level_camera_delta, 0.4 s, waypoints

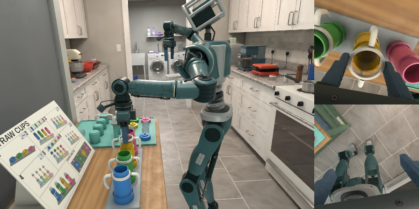R 79 151 1527, 0 100 0, 39 0 92, 110. L -138 382 791, 0 100 0, -9 0 100, 59. Base. Camera 522, -1 30 95, 100 3 0

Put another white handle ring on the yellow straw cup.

R500500500 L501504501500499500485
